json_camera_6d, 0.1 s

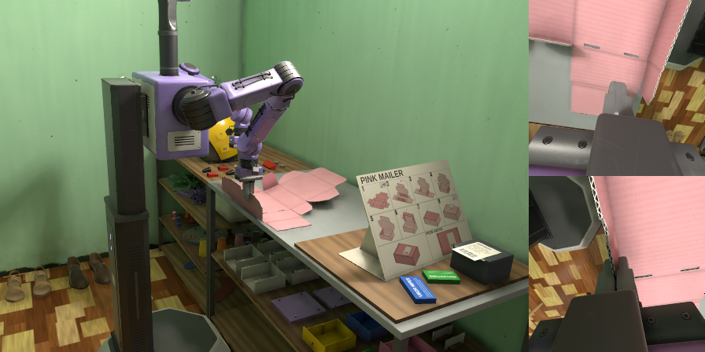R -62 82 1737, -3 95 30, 89 -11 45, 7. L -94 -49 1916, 1 98 20, -87 10 -48, 0. Base. Camera 649, 4 -95 -30
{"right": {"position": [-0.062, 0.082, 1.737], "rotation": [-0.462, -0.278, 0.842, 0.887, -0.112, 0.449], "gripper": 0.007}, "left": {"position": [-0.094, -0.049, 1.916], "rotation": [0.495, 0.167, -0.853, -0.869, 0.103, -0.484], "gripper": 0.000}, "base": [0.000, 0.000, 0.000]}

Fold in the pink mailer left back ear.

{"right": {"position": [-0.062, 0.084, 1.738], "rotation": [-0.464, -0.271, 0.843, 0.885, -0.106, 0.453], "gripper": 0.000}, "left": {"position": [-0.155, -0.041, 1.892], "rotation": [0.475, 0.235, -0.848, -0.880, 0.101, -0.465], "gripper": 0.000}, "base": [0.000, 0.000, 0.000]}
